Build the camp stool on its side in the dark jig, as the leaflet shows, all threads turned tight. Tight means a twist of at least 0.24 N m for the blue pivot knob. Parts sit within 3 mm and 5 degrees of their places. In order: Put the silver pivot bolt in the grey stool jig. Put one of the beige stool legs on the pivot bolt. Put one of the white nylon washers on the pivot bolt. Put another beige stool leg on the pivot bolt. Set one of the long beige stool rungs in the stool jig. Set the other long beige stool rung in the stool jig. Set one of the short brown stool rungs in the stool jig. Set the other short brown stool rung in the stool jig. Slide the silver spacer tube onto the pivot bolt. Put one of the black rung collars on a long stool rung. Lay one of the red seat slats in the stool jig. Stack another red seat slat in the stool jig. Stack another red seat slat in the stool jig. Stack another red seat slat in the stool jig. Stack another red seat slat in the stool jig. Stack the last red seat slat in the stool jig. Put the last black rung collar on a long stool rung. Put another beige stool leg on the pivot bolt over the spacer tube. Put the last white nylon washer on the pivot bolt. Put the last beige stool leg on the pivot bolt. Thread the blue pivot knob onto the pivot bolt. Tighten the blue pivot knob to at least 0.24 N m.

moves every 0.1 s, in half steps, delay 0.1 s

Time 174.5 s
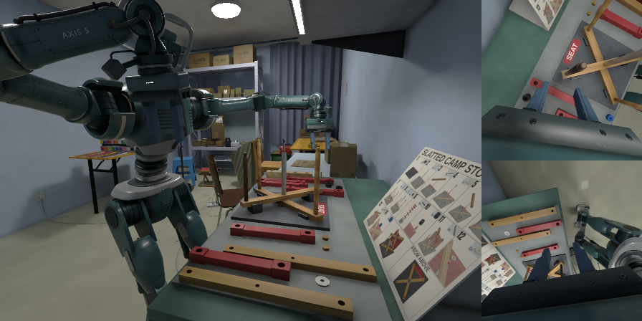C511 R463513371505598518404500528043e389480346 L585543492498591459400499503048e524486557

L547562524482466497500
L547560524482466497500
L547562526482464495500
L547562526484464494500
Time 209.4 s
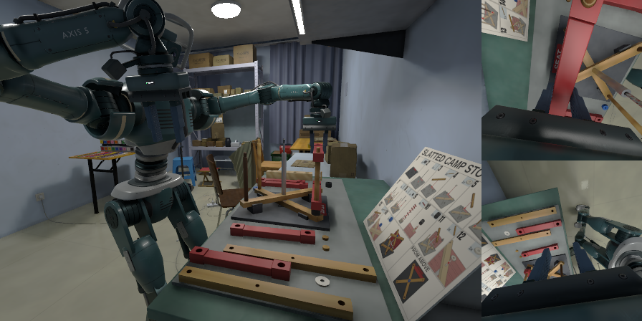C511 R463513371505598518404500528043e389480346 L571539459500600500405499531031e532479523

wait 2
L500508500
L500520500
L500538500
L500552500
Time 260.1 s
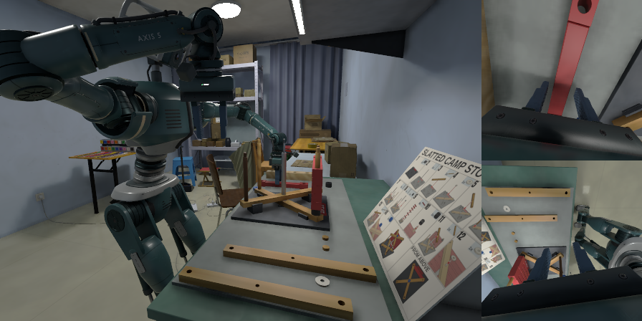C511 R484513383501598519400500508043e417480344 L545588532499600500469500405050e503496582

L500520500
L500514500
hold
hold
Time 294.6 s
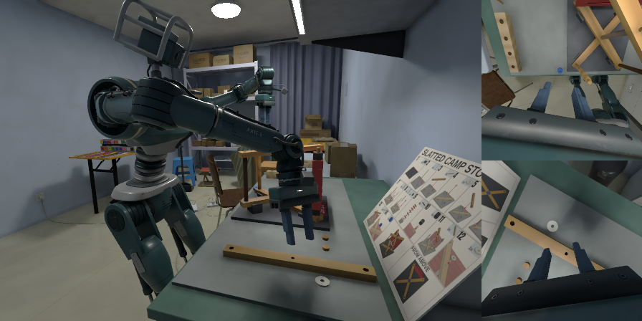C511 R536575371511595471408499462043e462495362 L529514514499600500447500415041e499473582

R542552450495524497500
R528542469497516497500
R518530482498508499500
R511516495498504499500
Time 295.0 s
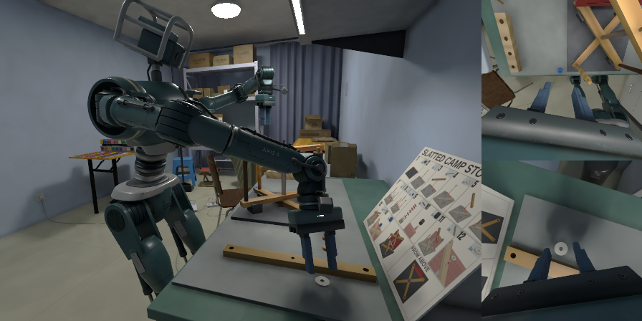C511 R543585361507594467402500478043e469504371 L529514514499600500447500415041e499473582

hold
hold
R500500500
hold
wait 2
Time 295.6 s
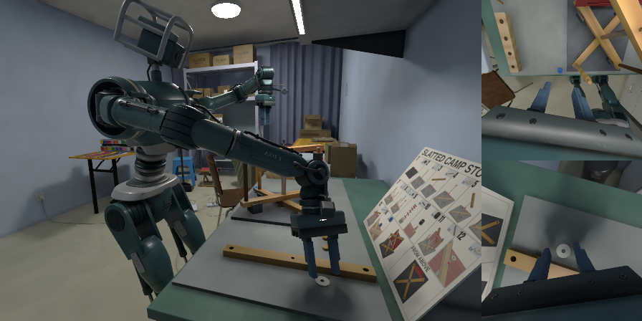C511 R544587361507594466402500479043e471506373 L529514514499600500447500415041e499473582

hold
R500502500
R499508498
R499516498501498498500
R499520498
R498518501
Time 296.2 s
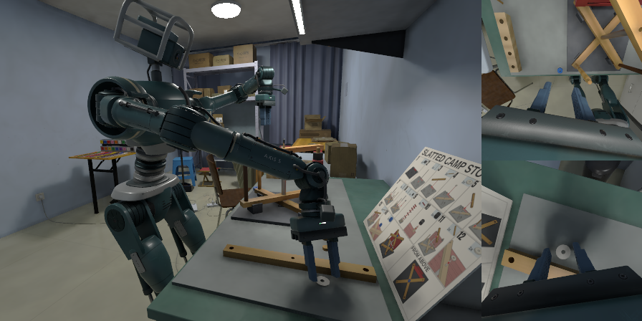C511 R544589360508594466402501478043e470507373 L529514514499600500447500415041e499473582

R501512502
hold
hold
hold
R500500500500500500460
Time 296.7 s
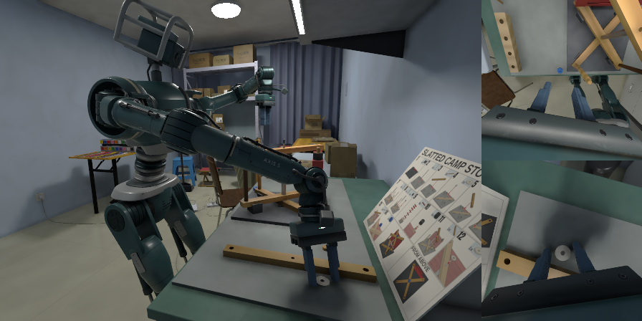C511 R544591361508594466402501478043e470509373 L529514514499600500447500415041e499473582

R500500500500500500460
R500500500500500500462
hold
hold
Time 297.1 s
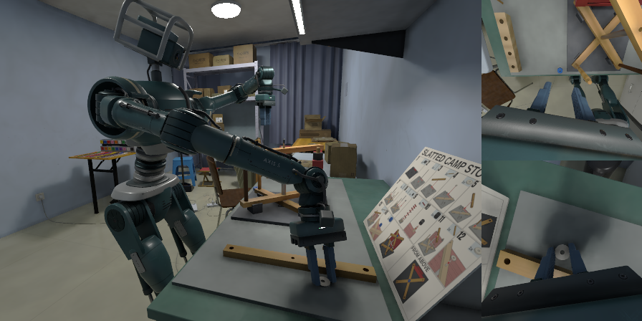C511 R544591361509594466402501478027e470509373 L529514514499600500447500415041e499473582

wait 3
R501490502
R500478506500498500500
R499460517500496500500e496468487
R499448532500494500500e496458487
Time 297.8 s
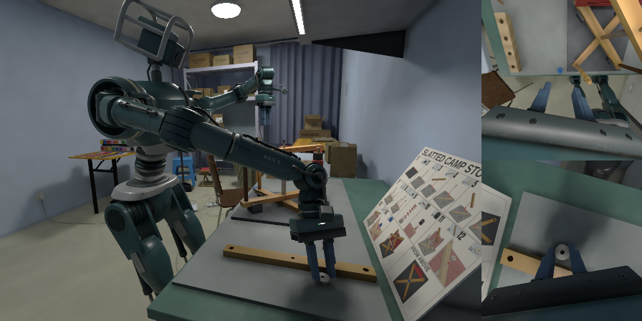C511 R544588362509594466403501477026e470507373 L529514514499600500447500415041e499473582

R499438554500488500500e497452488
R499436575501484502500
R499436590501480502500
R498438594500480500500
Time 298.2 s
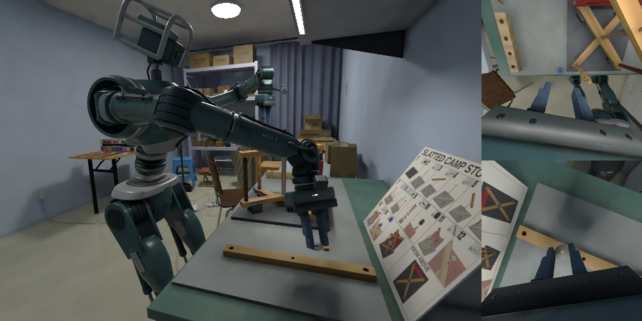C511 R544575374512594467405501468026e469498370 L529514514499600500447500415041e499473582

R498438594500480500500
R499436596501480502500
R499436596501478502500e521460529
R500438594500478500500
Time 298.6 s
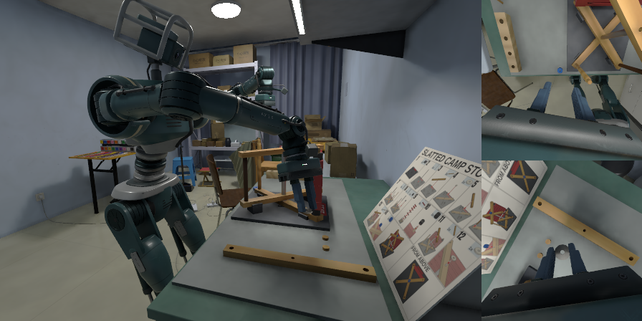C511 R543561395516594469411501454026e471491372 L529514514499600500447500415041e499473582

R498436594500480500500
R499436596500480500500
R499438596498480501500
R498438594501480502500e520466546
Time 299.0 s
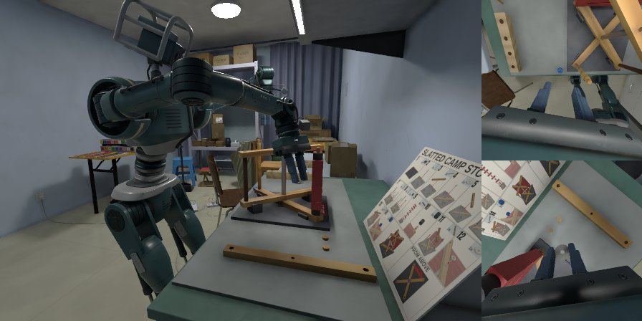C511 R543548415521594472419500441026e475483379 L529514514499600500447500415041e499473582

R498436594501480502500e516464547
R498438594500480500500e518466555
R499438596500478500500
R501436596500478500500
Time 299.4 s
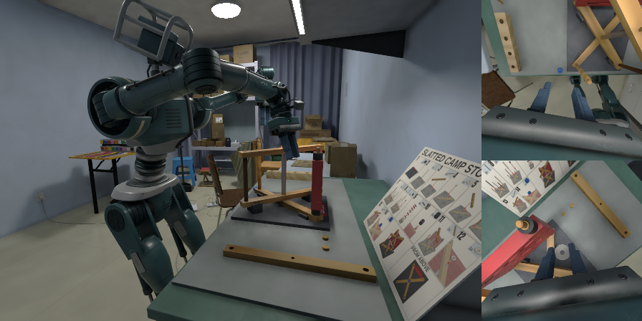C511 R542534435525594475429500430026e479476390 L529514514499600500447500415041e499473582

R498438594500480500500
R497442590500480500500
R498456580500482500500
R499470567502486499500e504484551
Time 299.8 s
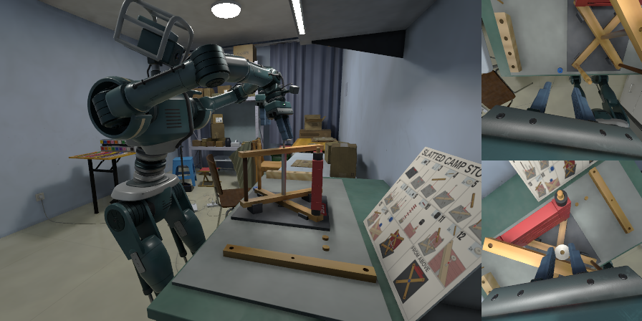C511 R542522455528594479441499420026e482470403 L529514514499600500447500415041e499473582

R499486548502490499500
R500494529500494500500
R501500512
R501500504
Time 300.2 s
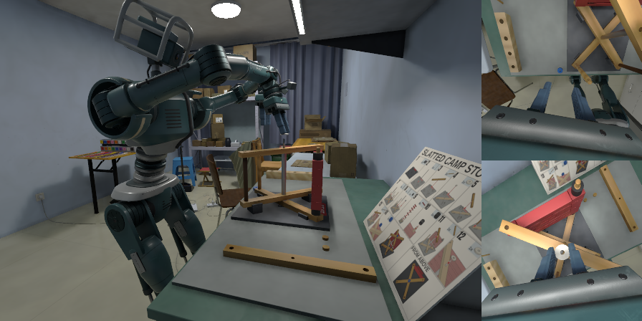C511 R541519464529594480446499416026e483468412 L529514514499600500447500415041e499473582

hold
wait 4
R499508502
R499514502
R499518502
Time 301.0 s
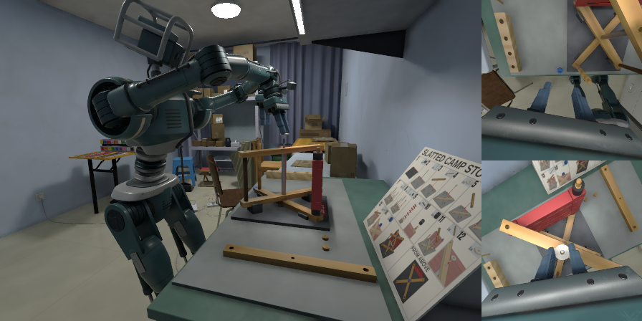C511 R541519464529594480446499416026e483469412 L529514514499600500447500415041e499473582

R501518502
R501516502
R500514500
hold
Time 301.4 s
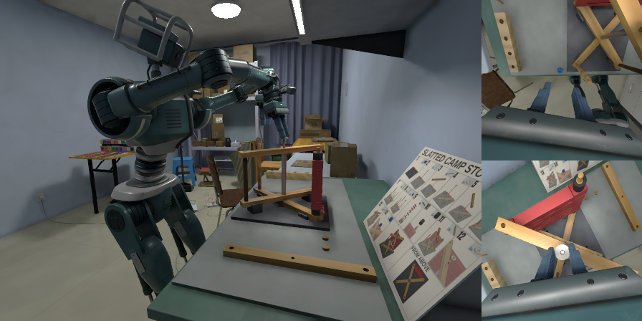C511 R541523465529594480446499416026e484471412 L529514514499600500447500415041e499473582

hold
R500500500
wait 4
R500508500
R500518500
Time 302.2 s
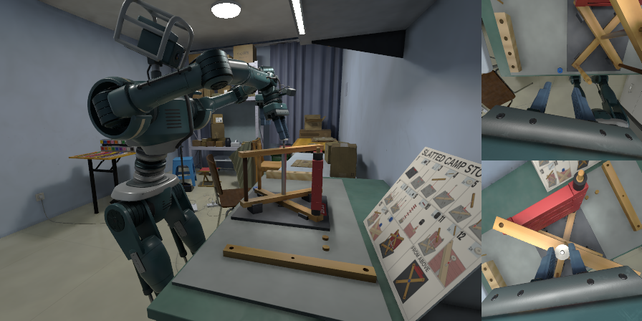C511 R541524465529594480446499416026e484471412 L529514514499600500447500415041e499473582

R499528498
R501532498
R500528500
R500520500
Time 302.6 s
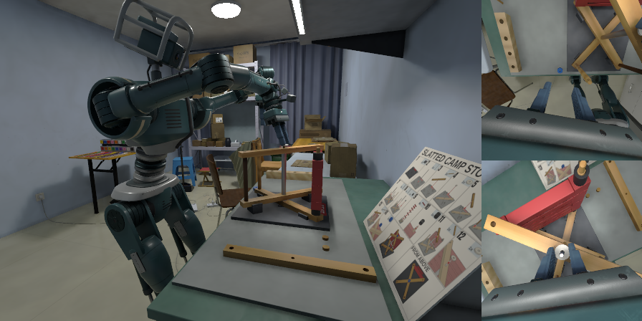C511 R541530464529594481446499416026e484474411 L529514514499600500447500415041e499473582

hold
R499504498500500500515
hold
hold
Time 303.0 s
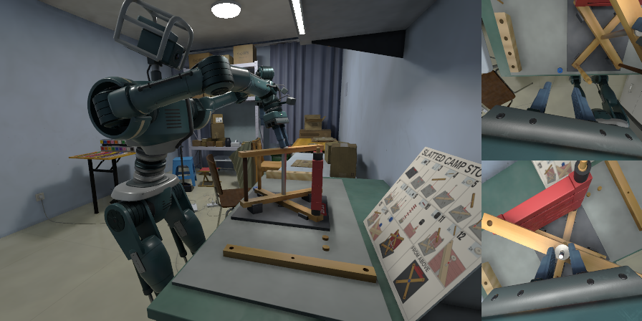C511 R541531464529594481446500416026e485475411 L529514514499600500447500415041e499473582

hold
hold
hold
hold
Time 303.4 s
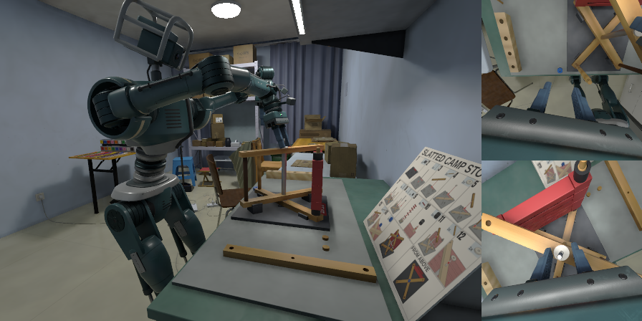C511 R541531464529594481446500416041e485475411 L529514514499600500447500415041e499473582

hold
hold
hold
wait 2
R500492500
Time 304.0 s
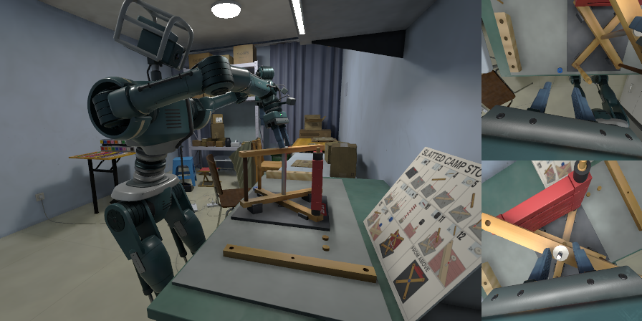C511 R541532464529594481446500416041e485475411 L529514514499600500447500415041e499473582

R498482499
R495464497e493476496
R486450496e490466493
R468444489
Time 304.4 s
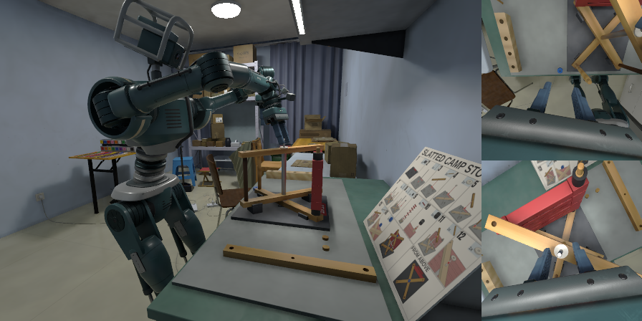C511 R540526464529594481446500416041e484473411 L529514514499600500447500415041e499473582

R448450480
R430462473
R421472471500500500500
R426482474
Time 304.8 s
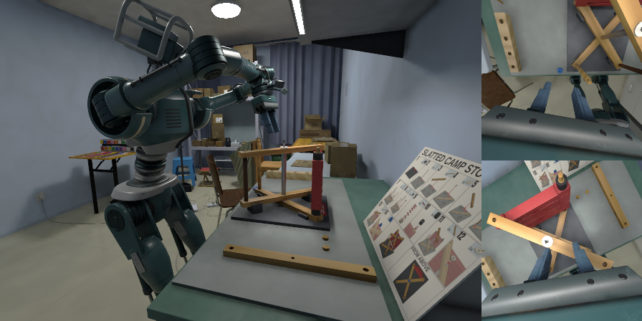C511 R528517459530594481446500416041e480466403 L529514514499600500447500415041e499473582

R439486478e479480462
R460490485
R477494492
R489498497
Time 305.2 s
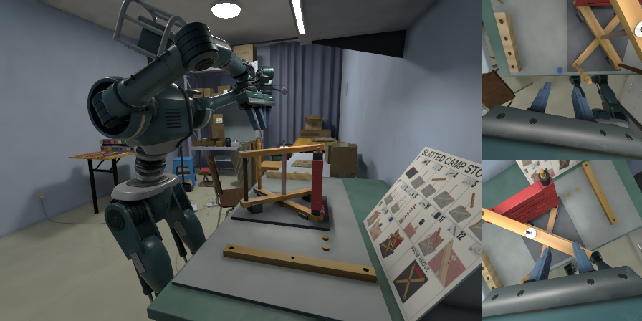C511 R517514455530594481446500416041e476462394 L529514514499600500447500415041e499473582

hold
hold
hold
R502498493 L500494506
R503498482501498502500 L500488513
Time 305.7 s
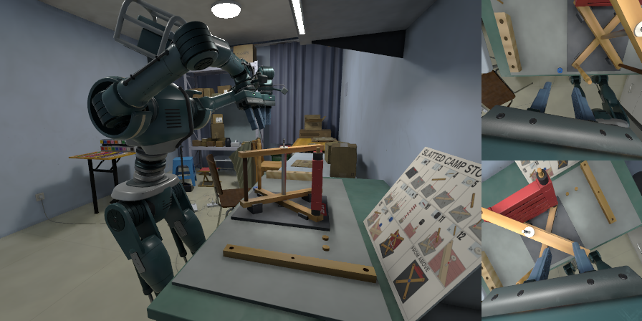C511 R516514455529594481446500416041e475461394 L529514514499600500447500415041e499473582

R506510469503496503500 L496486528
R508528456504496505509 L494490543
R510550443504494507500 L491500561
R512562434504492507500 L489508570
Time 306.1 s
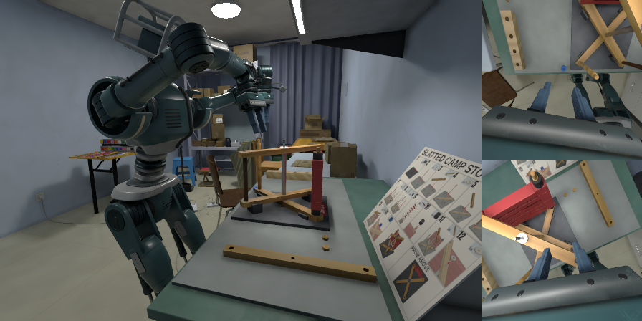C511 R518517447527595483448500415047e474464388 L528512522499600500447500415041e496475585

R514572427505492509500 L489510568
R514572425505492509500e474544441 L491508555
R513574423505494509500e471542444 L494506537
R513572423505494509500e473544452 L497504524
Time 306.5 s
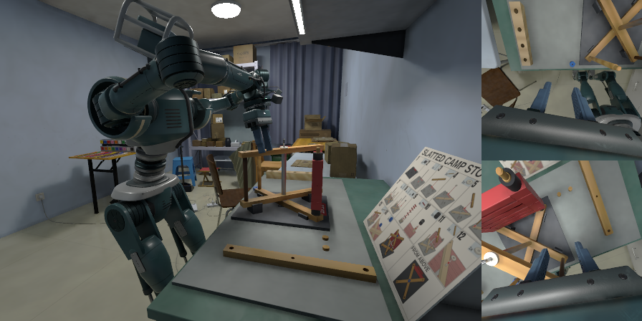C511 R521532432522597488453500412050e470474375 L526514535499600500447500415041e487482593

R515572423505492509500e476544459
R515574423505492509500e475540464 L501502502
R513574423505492509500e476544467
R514570425505492509500e478540473
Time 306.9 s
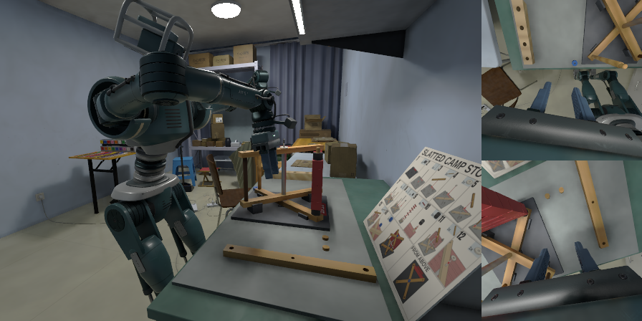C511 R524548415515598492458500409050e464483366 L526514537499600500447500415041e485484595

R513572423505494509500 L500500500
R513572423505494509500
R513572423503492510500
R513572423503492510500
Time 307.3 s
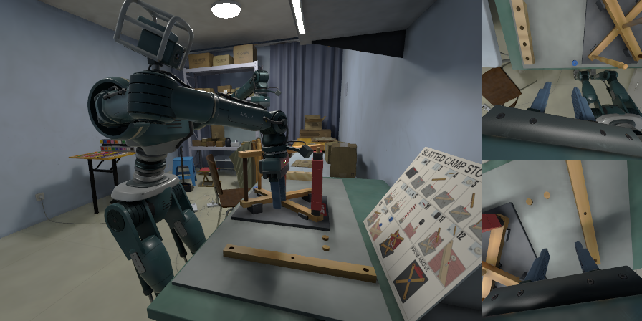C511 R527563399509600496463500407050e460492361 L526514537499600500447500415041e486484595

R514570425505492509500
R513566430504494507500
R511556445502494506500
R508546456502496506500
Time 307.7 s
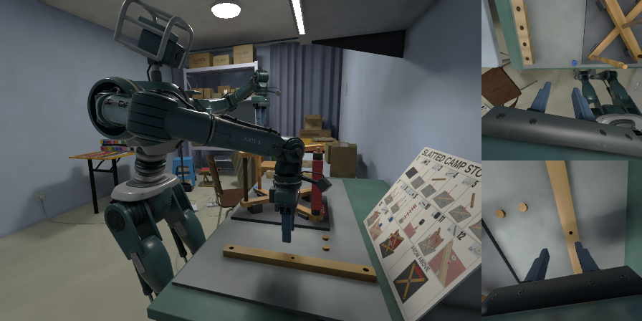C511 R530578384502600499468500405050e459500360 L526514537499600500447500415041e486484595

R506532471501498504500e509512510
R503520482501498502500
R502508493
hold
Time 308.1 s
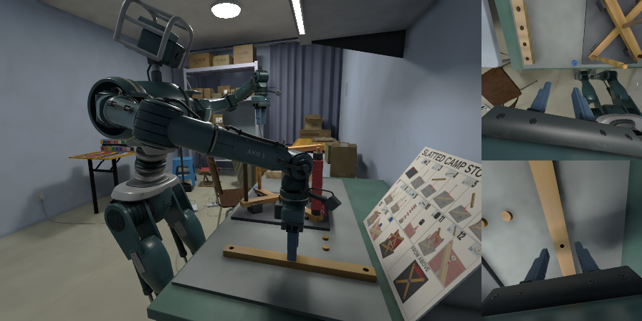C511 R531584378499600500470500405050e461504362 L526514537499600500447500415041e486484595

hold
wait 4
R500508500499500498500
R500516500
R500526500499502498500
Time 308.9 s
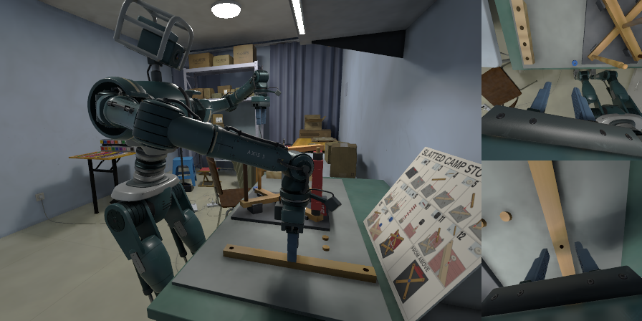C511 R531585378500600500470500405050e461504362 L526514537499600500447500415041e486484595

R502530499
R500526500
R500518500
hold
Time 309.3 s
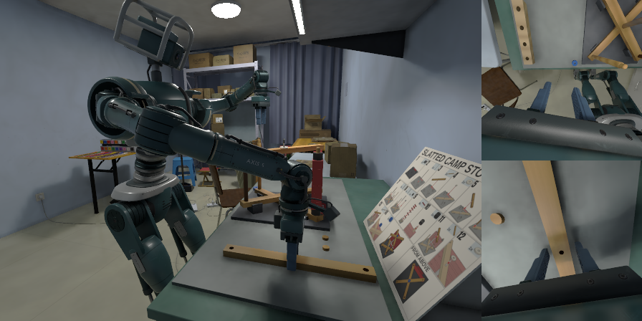C511 R531590378501600500469500405050e461508363 L526514537499600500447500415041e486484595

hold
hold
R500500500500500500460
R500500500500500500460
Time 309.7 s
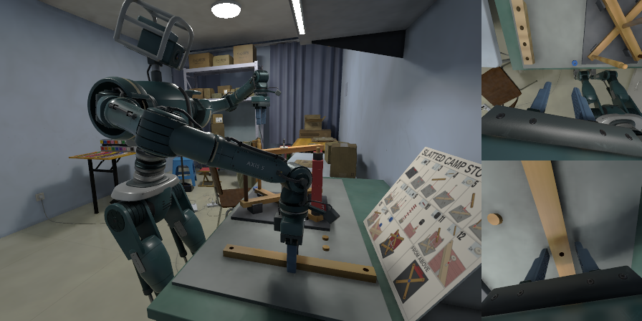C511 R531591378501600500469500405050e461508364 L526514537499600500447500415041e486484595

R500500500500500500460
R500500500500500500464
hold
hold
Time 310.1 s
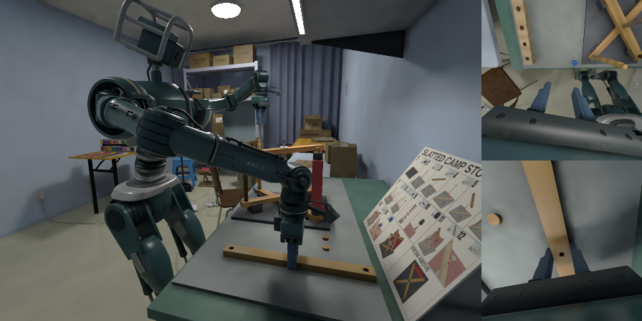C511 R531591378501600500469500405032e461508364 L526514537499600500447500415041e486484595

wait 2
R501492502
R502480506
R502458514500504500500
R503440524500506500500
R504420536500508500500e505456496
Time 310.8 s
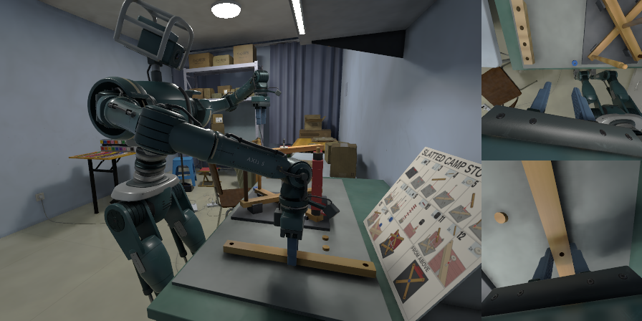C511 R531587379501600500468500405032e461506363 L526514537499600500447500415041e486484595

R505410546500510500500e506450500
R506402555500512500500e512450505
R507400558501514502500
R506402557501514502500
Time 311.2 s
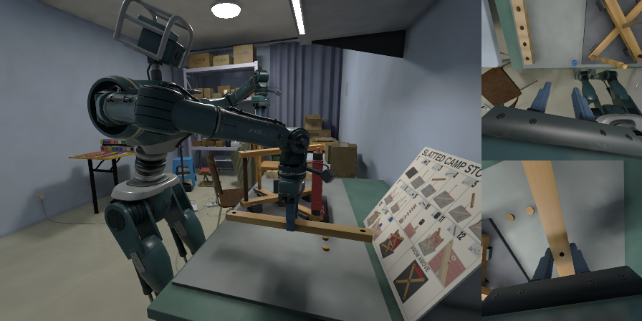C511 R532569389501600499461500408032e462496363 L526514537499600500447500415041e486483595

R509400558500512500500
R507400558500512500500
R505400559500512500500e520448527
R506402557500514500500e519446530
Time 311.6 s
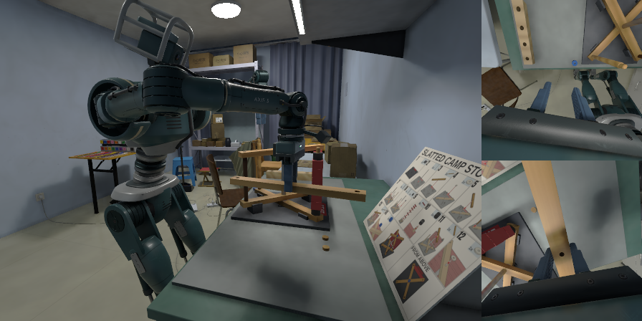C511 R533548401501600500452500412032e466488366 L526514537499600500447500415041e486484595

R507406558500514500500e521450536
R508422569500516500500
R509440581500518500500
R511460595500522500500
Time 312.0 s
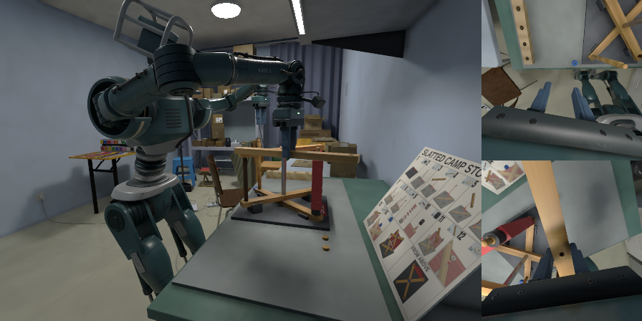C511 R534529414501600499443500418032e470477374 L526514537499600500447500415041e486483595

R514474604500524500500e538480572
R514480613500526500500e539482582
R514480611500526500500e533484586
R512482611500526500500e528486590
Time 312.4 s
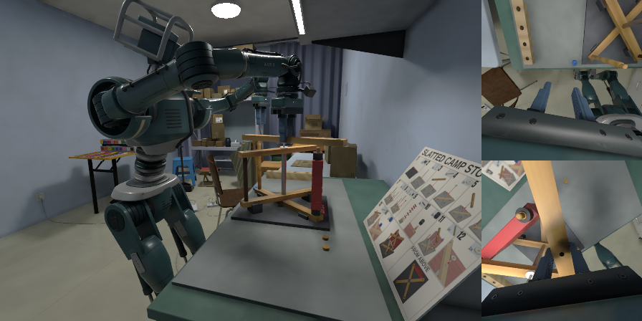C511 R537522435500600499430499429032e478473389 L526514537499600500447500415041e486483595

R512486605500524500500
R510492593499520498500
R509500574499516498500
R506502550502512499500
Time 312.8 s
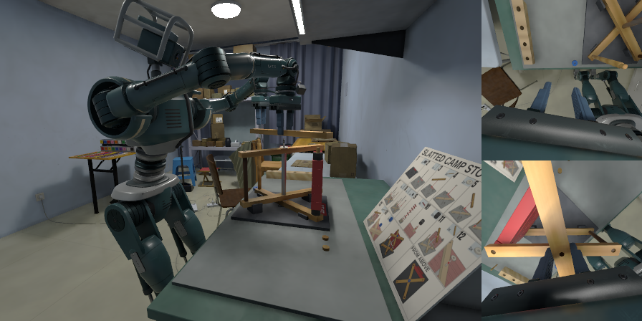C511 R539519458500600499418499443032e483471408 L526514537499600500447500415041e486483595

R504504528502508499500
R501502512
hold
hold
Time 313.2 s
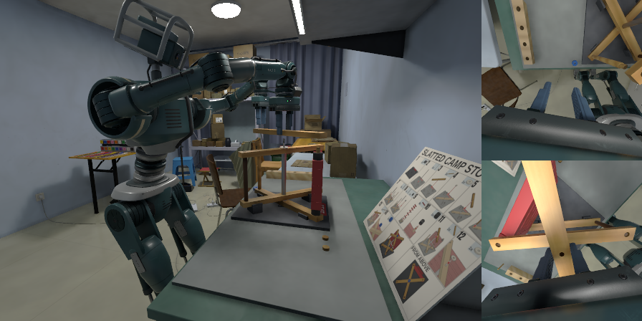C511 R540520465500600500415500448032e484472414 L526514537499600500447500415041e486483595

hold
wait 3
R502508499
R502516499
R502518499
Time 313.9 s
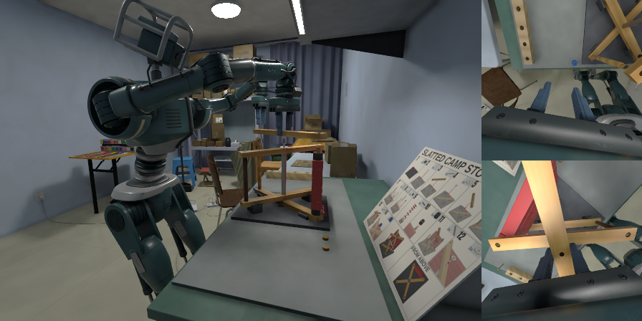C511 R540521465500600500415500448032e484473414 L526514537499600500447500415041e486483595

R500516500
R498518501
R498520499
R499520498
